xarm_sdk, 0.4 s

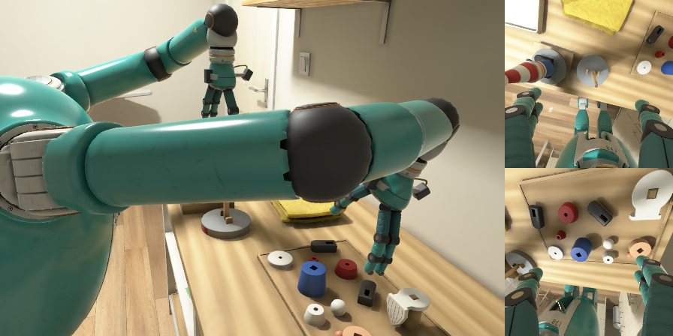R 506 -332 157, -23 29 -93, -25 -94 -23, 126, tips 0 -75 146, 12 74 147, -12 74 147. L 435 61 277, 0 0 -100, 0 -100 0, 126, tips 0 75 145, 12 -74 147, -12 -74 147. Base. Camera 43 -727 499, 49 80 -35, 86 -51 3
right.set_servo_cartesian([506.0, -332.5, 157.3, -166.2, 16.8, -10.7])
right.set_gripper_position(850)
right.move_thumb(0.0, -74.9, 145.6)
right.move_index(11.5, 73.7, 146.7)
right.move_middle(-11.5, 73.6, 146.7)
left.set_servo_cartesian([435.4, 61.3, 277.4, 180.0, 0.0, 0.2])
left.set_gripper_position(850)
left.move_thumb(0.0, 75.1, 145.4)
left.move_index(11.5, -74.1, 146.5)
left.move_middle(-11.5, -74.1, 146.5)
base.move(0.0, 0.0, 0.0)

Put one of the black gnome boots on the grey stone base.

right.set_servo_cartesian([521.1, -325.4, 148.4, -171.9, 13.1, 11.2])
right.move_index(11.5, 73.6, 146.8)
left.set_servo_cartesian([435.3, 61.0, 278.1, 179.9, -0.1, 0.2])
